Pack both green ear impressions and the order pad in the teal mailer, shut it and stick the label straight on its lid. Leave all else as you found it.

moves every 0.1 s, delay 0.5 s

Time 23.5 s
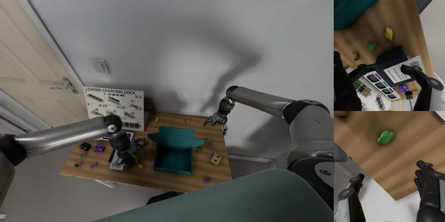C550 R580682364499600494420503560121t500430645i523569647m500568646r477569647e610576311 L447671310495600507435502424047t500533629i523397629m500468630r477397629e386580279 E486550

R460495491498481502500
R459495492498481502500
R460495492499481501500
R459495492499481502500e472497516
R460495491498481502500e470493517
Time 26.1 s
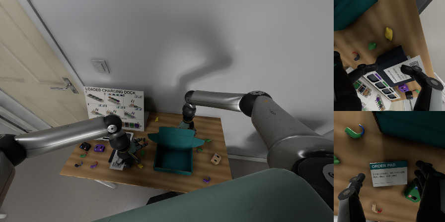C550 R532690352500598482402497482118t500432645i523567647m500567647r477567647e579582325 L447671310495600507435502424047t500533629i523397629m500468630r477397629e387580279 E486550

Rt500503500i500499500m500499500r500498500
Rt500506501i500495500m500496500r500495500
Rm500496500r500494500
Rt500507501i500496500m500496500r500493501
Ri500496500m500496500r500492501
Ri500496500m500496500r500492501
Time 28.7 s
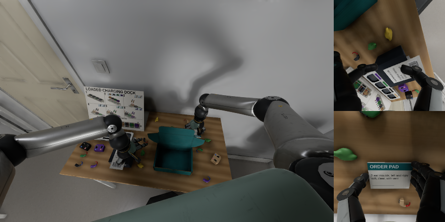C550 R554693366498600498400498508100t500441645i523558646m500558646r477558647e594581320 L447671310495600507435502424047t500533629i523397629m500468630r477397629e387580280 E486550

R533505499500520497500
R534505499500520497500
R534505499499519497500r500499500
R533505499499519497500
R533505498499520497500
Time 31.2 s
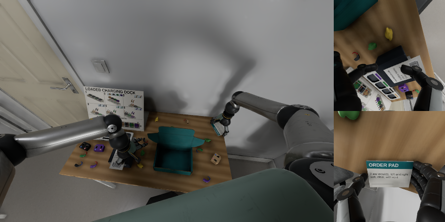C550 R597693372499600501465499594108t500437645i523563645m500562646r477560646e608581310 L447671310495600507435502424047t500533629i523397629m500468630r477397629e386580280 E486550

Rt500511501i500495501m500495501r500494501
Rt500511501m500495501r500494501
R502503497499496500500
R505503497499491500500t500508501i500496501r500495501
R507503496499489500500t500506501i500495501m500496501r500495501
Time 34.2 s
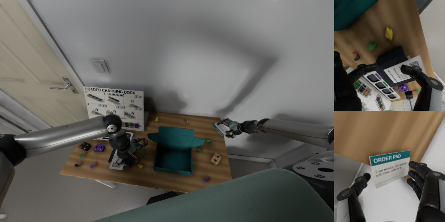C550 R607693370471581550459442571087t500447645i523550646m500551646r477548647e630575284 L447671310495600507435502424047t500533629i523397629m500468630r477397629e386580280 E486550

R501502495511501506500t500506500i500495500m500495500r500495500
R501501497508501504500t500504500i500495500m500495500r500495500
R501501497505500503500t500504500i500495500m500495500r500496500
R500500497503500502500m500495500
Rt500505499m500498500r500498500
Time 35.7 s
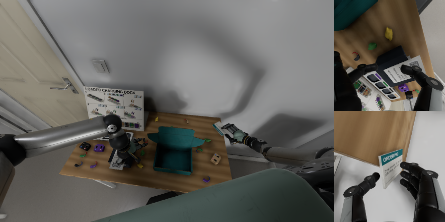C550 R608694367457553573474415546048t500468644i523532646m500533646r477532646e626590277 L447671310495600507435502424047t500533629i523397629m500468630r477397629e386580280 E486550

Rt500505500i500495500m500495500r500495500
Rt500505500i500495500m500495500r500495500
Rt500505500i500495500m500495500r500495500
Rt500505500i500495500m500495500r500495500
Rt500505500i500495500m500495500r500495500
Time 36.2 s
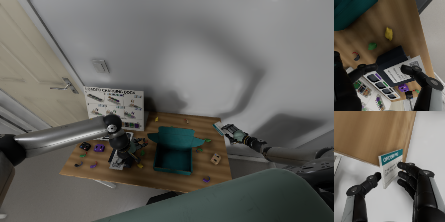C550 R608694367457553573474415546034t500474645i523525646m500526646r477524647e626590277 L447671310495600507435502424047t500533629i523397629m500468630r477397629e386580280 E486550

Rt500505500i500495500m500495500r500495500
Rt500505500i500495500m500495500r500495500
Rt500505500i500495500m500495500r500495500
Rt500505500i500495500m500495500r500495500
Rt500499500i500495500m500495500r500499500
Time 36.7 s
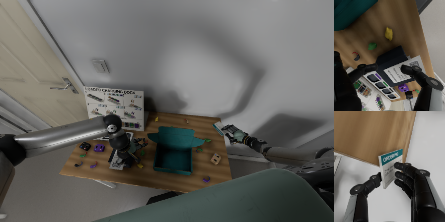C550 R608694367457553573474415546020t500481645i523518646m500519646r477517647e626590277 L447671310495600507435502424047t500533629i523397629m500468630r477397629e386580280 E486550

Rt500499500i500498500m500495500
R499499499t500504499m500499500r500497499
Rt500514494i500495498m500496498r500493497
Rt500522490i500491496m500492496r500489496
Rt500523488i500488495m500489495r500486495
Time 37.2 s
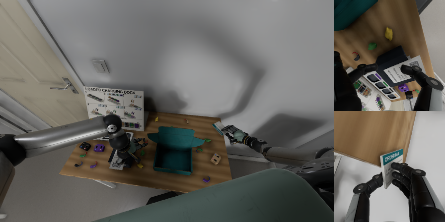C550 R608694367457553573474415546009t500486645i523512647m500512647r477513647e626590277 L447671310495600507435502424047t500533629i523397629m500468630r477397629e386580280 E486550

R499498499t500521489i500488495m500488495r500486494
R499491499
R500481499499500499500
R500471499498500498500t500519490i500488495
R500466499496500498500
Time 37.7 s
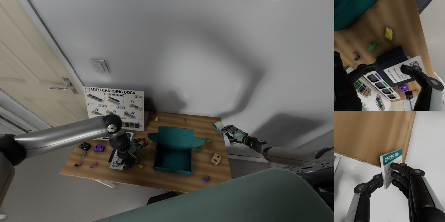C550 R608694367457552574474415545005t500489644i523511647m500511646r477512647e626590277 L447671310495600507435502424047t500533629i523397629m500468630r477397629e386580280 E486550

R499463499496499498500
R499465499496499498500t500514493i500486493m500488494
R499478499
hold
R499499499500500500500
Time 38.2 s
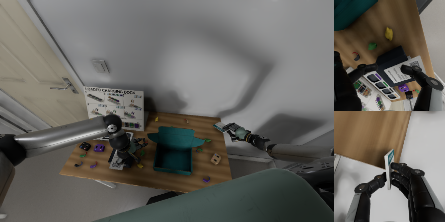C550 R608681367459556572472417549000t500493642i523511647m500511646r477511646e633577276 L447671310495600507435502424047t500533629i523397629m500468630r477397629e386580280 E486550

hold
Rt500513495r500486494
R499498499
R499493499e499495503 L499494499e500494500
R500485499e499487503 L499486499e500486500
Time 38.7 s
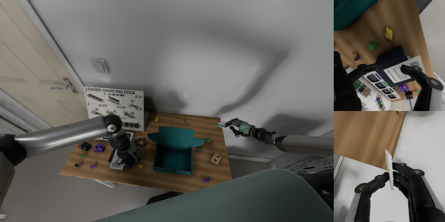C550 R608674367459559570471419551000t500493642i523511646m500511646r477511646e636567275 L447671310495600507435502424047t500533629i523397629m500468630r477397629e386580280 E486550

R500478500e499481502 L499479499e500480500
R499478498e499480501 L500478498e500478500
R499479498e499481501 L500480498e501479501
R499485498e499488501 L499486499e501486501
L499494499
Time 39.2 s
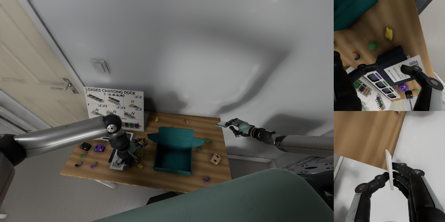C550 R608674367459559570471419551000t500493642i523511646m500511646r477511647e636566276 L447671310495600507435502424047t500533629i523397629m500468630r477397629e386579279 E486550

Rt500512495i500486493m500487494r500485493
hold
hold
hold
R486495481499497499500
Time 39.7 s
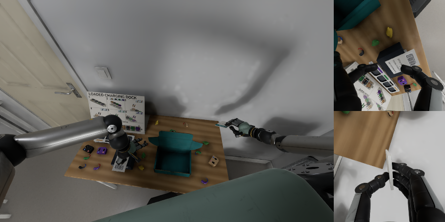C550 R608675367459559570471419551000t500493642i523511646m500511646r477511647e636567276 L447671310495600507435502424047t500533629i523397629m500468630r477397629e386580280 E486550

R472491463498493498500
R465490455498492497500
R465490456498492497500
R466490458498492498500
R467491458498492498500
R467491457498492498500
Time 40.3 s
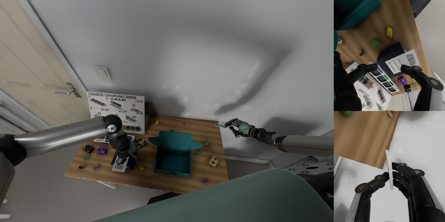C550 R604673361458560568468420551000t500493642i523510646m500510646r477510647e637562274 L447671310495600507435502424047t500533629i523397629m500468630r477397629e386580279 E486550

R466491457498492498500t500511496i500485493
R465491457498491498500
R466491457498492498500
R466490458498492498500
R465491460498492498500 L500501499
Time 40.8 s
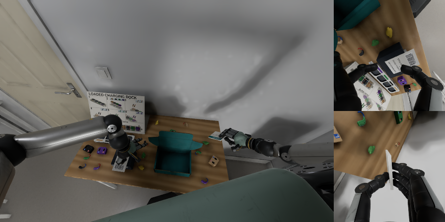C550 R586669338452565559457424549000t500493642i523510646m500510646r477510647e639552271 L447671310495600507435502424047t500533629i523397629m500468630r477397629e386580280 E486550

R459492468498491497500 L503508498e503500503
R452493478497491497500 L506516498500500499500e506497507
R448494492497491498500 L508519499e508496509
R447496504498491498500 L508519499500500499500e509499508
R447497511498491497500 L508519500499500499500e509504505
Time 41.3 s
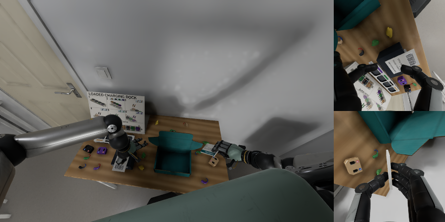C550 R568665316447569549447428544000t500491643i523509646m500510646r477509646e640548270 L447671310495600507435502424047t500533629i523397629m500468630r477397629e386580280 E486550

R447497512498492497500t500513493i500488493 L508519501e510509503
R447496513498492497500 L508518502e510510503
R447497513498492497500 L508517503
R446497513498492498500 L509516505
R450497512498493498500e466537534 L508515505
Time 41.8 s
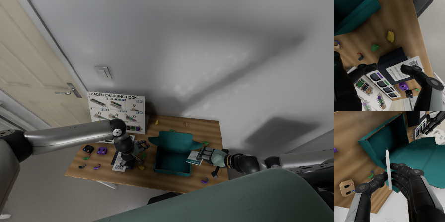C550 R541663310443574537436433538001t500491644i523509646m500509646r477509646e638561274 L451680310496600507435502424047t500533629i523397629m500468630r477397629e391580284 E486550

R469498507498496498500 L505509503
R489498501499498499500
hold
hold
hold
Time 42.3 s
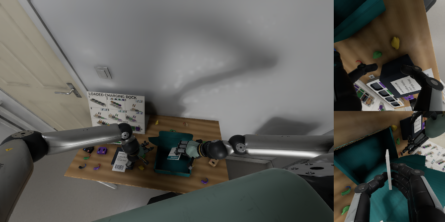C550 R512662317442578525428437530000t500491643i523509645m500509645r477509646e624584288 L456690313496600506435502424047t500533629i523397629m500468630r477397629e397585286 E486550

hold
R499501500
Rt500513495i500488495
hold
hold
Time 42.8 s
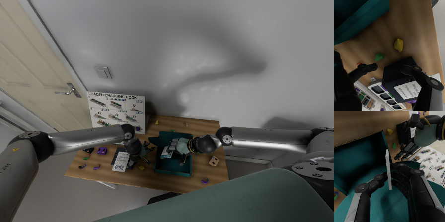C550 R507661318443579523427438529000t500491643i523509645m500509645r477509646e622585290 L457691313496600506435502424047t500533629i523397629m500468630r477397629e398586286 E486550

R495520500499500498500
R491541501499500496500 L499499499
R489549502499500496500
R491546502
R495532500
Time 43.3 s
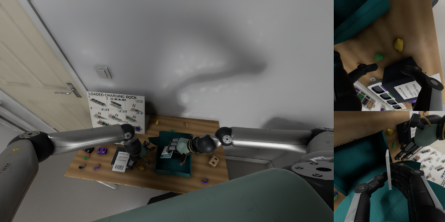C550 R507662318443579523427438529001t500490644i523509646m500509645r477509646e622586290 L457691313496600506435502424047t500533629i523397629m500468630r477397629e398586285 E486550

R498518498
R500510499
R500510499500500499500t500510496i500491496m500492496r500490495
R501508498499500498500t500504499i500497499m500497499r500497499
R504507497498501496500t500499500i500501500m500501500r500501500
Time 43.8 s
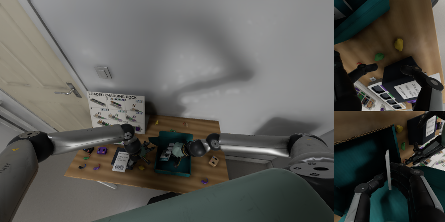C550 R504683319446582521424442530001t500490644i523509646m500509645r477508646e613599290 L457691313496600506435502424047t500533629i523397629m500468630r477397629e398586285 E486550

R509510496498500495500
R513516494498500494500i500501500m500501500r500501500e497500504
R516521492497500492500t500500499
R516521492497500492500t500498499i500503500m500503500r500503500
R516515492497500492500t500495499i500507500m500507500r500508500
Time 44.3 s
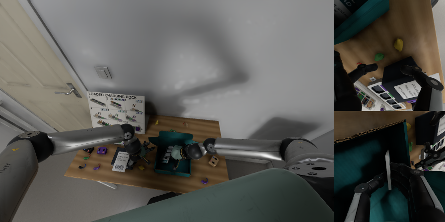C550 R504689319448583521423444531002t500489644i523509646m500509646r477509646e611601290 L457691313496600506435502424047t500533629i523397629m500468630r477397629e398586285 E486550

R516510492497500492500t500496499i500507500m500508500r500508499
R510504495t500497499i500506500m500507500r500506499
Rt500498499i500504500m500505500
Rt500499500i500501500m500501500r500500501
Rt500501500i500499500m500498500r500498500
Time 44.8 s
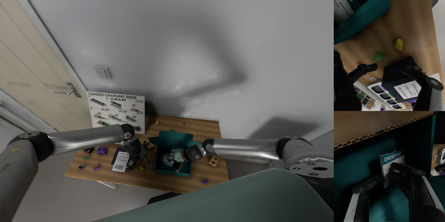C550 R512699316458589517417455533015t500481646i523515647m500514646r477515647e610601291 L457691313496600506435502424047t500533629i523397629m500468630r477397629e398586285 E486550

Ri500498500
hold
Rr500499500
R500499499
hold
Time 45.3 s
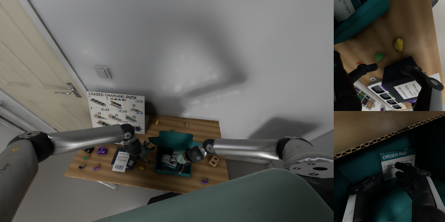C550 R515700314463592515415461534026t500478645i523521647m500522646r477521647e610601291 L457691313496600506435502424047t500533629i523397629m500468630r477397629e398586285 E486550

hold
R498478500500500499500 L503510510
R497458500499500498500 L507522521t500499500i500502502m500504499r500502502
R498451499 L508529521t500500499i500501500m500501500r500501500
R502453495500500499500 L505531514t500499500i500501501m500502500r500501501
R508460482 L502526506t500496499i500503503m500506499r500503503
R513469473 L501520500t500499500i500499499m500500501r500499499
R510483479 L500510499
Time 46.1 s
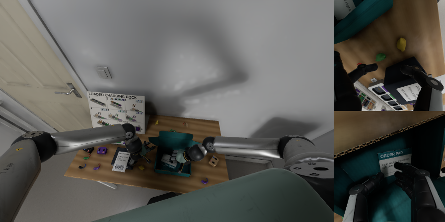C550 R515692315465592514414462534023t500479645i523519647m500520646r477519646e612598293 L458696318496600506435502424047t500533629i523397629m500469630r477397629e402588287 E486550

Lm500497501
R499499499 L499500499i500498498r500498498
Li500498498r500498498
hold
Li500496497
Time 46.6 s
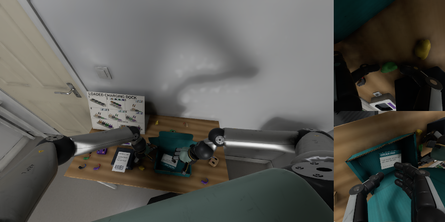C550 R519673307465593514414462534023t500479645i523519647m500520646r477519646e618590292 L460709322496600506435502424042t500531629i523400632m500471631r477400632e409594287 E486550

Lr500498498
L499501499i500495496
Lt500495500m500504500r500495495
Lt500492501i500498498m500507500
Lt500489501m500510500
Lt500489500m500511500
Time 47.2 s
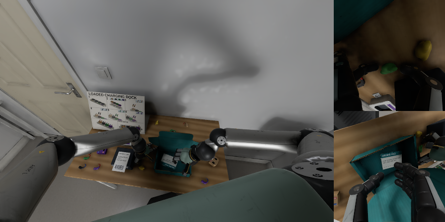C550 R519673307465593514414463534023t500479645i523519647m500520646r477519646e618590292 L459709322496600506435502424044t500531629i523401633m500470631r477403634e409594286 E486550

Lm500512500
Lt500504500m500501499
Lt500503498i500502502m500504497r500496496
Lt500501498i500506505m500506496r500499499
Lt500499498m500507496r500503502
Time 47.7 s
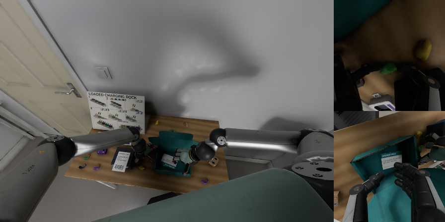C550 R519673307465593514414463534023t500479645i523519647m500520646r477519646e618590292 L459709322496600506435502424029t500524629i523398629m500478631r477403634e409594287 E486550

Lt500498499i500506505m500505498r500505504
L499497498t500495499i500506505m500508498r500504503
L499492498i500506505r500504503e499494503
L499486499t500494499i500506505m500508497e496490504
L499479500i500506504m500509496r500502502
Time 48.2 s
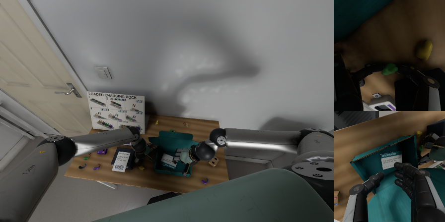C550 R519673307465593514414463534023t500479645i523519647m500520646r477519646e618590292 L459709322496600506435502424025t500524628i523401632m500482630r477404635e409594286 E486550

L498475494t500494498
L496476486i500503502
L495479480i500504502r500502501
L494480478m500510495r500503502
L495484482
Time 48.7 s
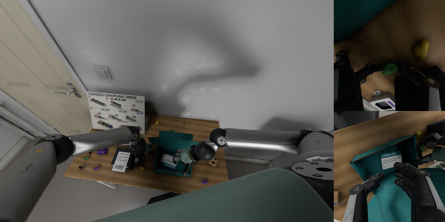C550 R519673307465593514414463534023t500479645i523519647m500520646r477519646e618590292 L459705322496600506435503424024t500524628i523408638m500482631r477410639e407591287 E486550

R500500499 L497492491i500504502r500503502
Li500505502r500501500
hold
Li500504502r500501500
Rt500497501i500504501m500502501r500504502 Li500503501r500503502
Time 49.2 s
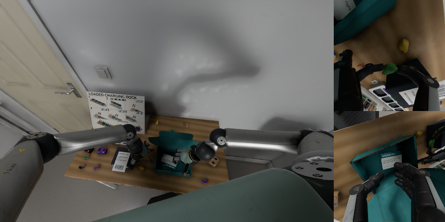C550 R519673307465593514414463534023t500479645i523519647m500520646r477519646e618590292 L457693313496600507435503424024t500523629i523415642m500482631r477413641e398587285 E486550

Rt500485505i500519504m500515504r500521504 Lr500505502
Rt500468506i500547502m500534505r500550501
Rt500454501i500565490m500542501r500569487
Rt500459496i500556483m500539496r500554484 Lr500503501
Ri500533485
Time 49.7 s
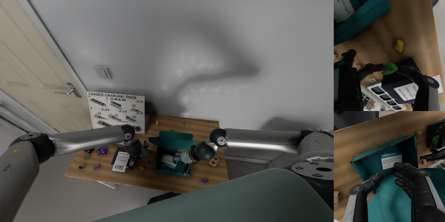C550 R519673306465593514414463534023t500479645i523519647m500520646r477519646e618590292 L457692313496600506435502424024t500523629i523420644m500482631r477415642e398587285 E486550

Rt500486496i500516490r500513491
Rt500492497i500509493r500510492
Rt500496498i500508494m500502499r500508494
R508500496499504501500t500502499m500497499r500506496 L498493491501504500500
R524501491496510502500t500506500m500494500 L496482478501511500500e485488497
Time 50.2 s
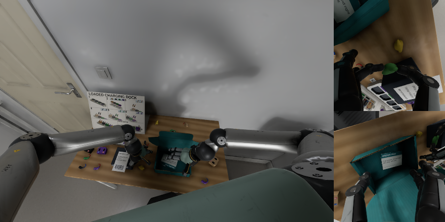C550 R519673306465593514414463534114t500434648i523587640m500566649r477589639e618590292 L457692313496600506435502424024t500523629i523422645m500482631r477421644e398587285 E486550

R536501487495515503500t500509500m500491500 L499476473502516500500
R540502486495517504500t500510500m500490500 L507479476502518501500
R540502486494517505500t500509500m500490500 L517485486502518501500
R540503487494517504500t500508500m500490500 L527492496501518501500
R539503488494516504500t500506500m500489500 L535497505501518501500
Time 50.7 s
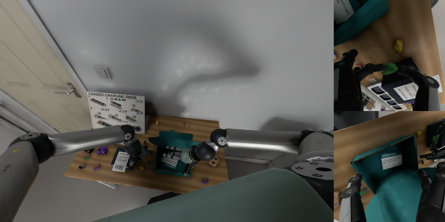C550 R522673305465593514416462539126t500427645i523603629m500571647r477603629e623587288 L457690310497600507431503427024t500523629i523422645m500482631r477422645e395584284 E486550

R540502488494516504500t500506500m500489500 L541500510501518501500e537501520
R539502487494517504500t500506499m500489498 L543501511502517501500e539501519
R538502487495517504500t500507499m500489493 L543501510502517500500e539501516
R534503492495516504500t500508499m500489489 L542501510502518500500
R528504502494516504500t500509499m500490486 L542500511502518500500
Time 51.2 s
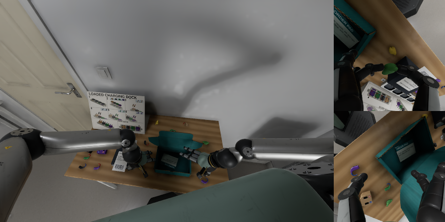C550 R543675300463592515435463567098t500440646i523603629m500556647r477601631e636567277 L465682303499599511411504454024t500523629i523422645m500482631r477422645e400582289 E486550

R520507513494517504500t500509496m500496493 L542501511502518501500
R513509524494517503500t500509493m500497495 L543502511502518501500
R507507523495513502500t500509490 L533501508501514500500
R502502511498506501500 L516499503
R499499502t500504494
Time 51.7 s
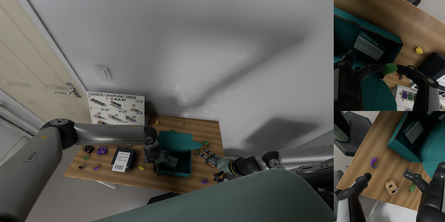C550 R563676295461591517462467586070t500449645i523603629m500537638r477601631e639552272 L488683310501599514401503486024t500523629i523422645m500482631r477422645e421583297 E486550

Rt500503495 L498499498501500499500
R498499498t500502496
Rt500501500m500497499
Rt500502502i500498502m500494498r500499500
Rt500501499i500500499m500501500r500502498
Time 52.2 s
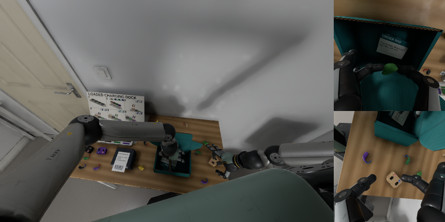C550 R568680304461590518483473595051t500463635i523603629m500532631r477601631e638554272 L504684314504599515400503509024t500523629i523422645m500482631r477422645e433583299 E486550

R500500498r500503497
R500500498m500503501r500503498 Lt500495499m500511494
Ri500502498r500504496
Ri500502498r500503497
Rr500502498
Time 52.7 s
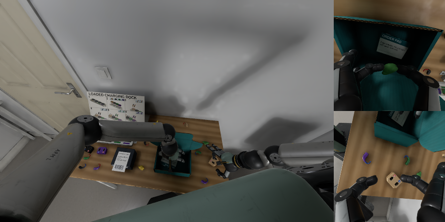C550 R568680304461590519483473595045t500466631i523602630m500528630r477599632e638554273 L504684314505599515400503509024t500523629i523422645m500482631r477422645e433583299 E486550

R500500502500501500500 L499502500
R501503516498507502500i500502498 L497516504
R502508531495513503500i500505496 L495531507e506511495
R502511538494516504500 L496540507e510515493
R502510539494517504500 L499539505
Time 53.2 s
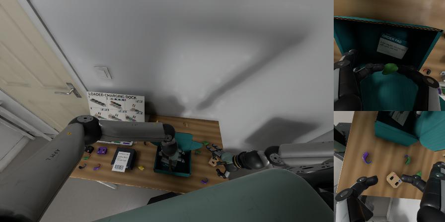C550 R568680304461590519483473595047t500467629i523598633m500531631r477602629e639554273 L504684314505599515400503509024t500524629i523422645m500482631r477422645e433583299 E486550

R503510539494517503500 L500531501
R502509536495516503500i500502498 L499520499t500496499m500508496
R501505522497510502500 L499509498501500500500t500499500m500503499
Lt500501500m500499500
Ri500502498 L499501498
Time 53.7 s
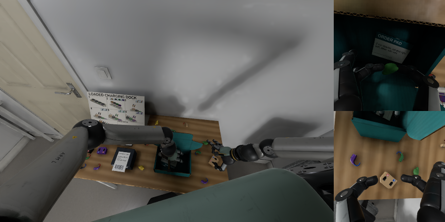C550 R569684317460590520503479598047t500467629i523600631m500531631r477603629e637562275 L503698317504599515400503509024t500524629i523422645m500482631r477422645e437590296 E486550

Ri500503497 Lt500501500m500499500
Lt500502500m500499500
Lt500504500i500499500m500496500r500498499
R499499499 Lt500507500i500492496m500492499r500491495
Lt500508500i500482490m500490499r500483491
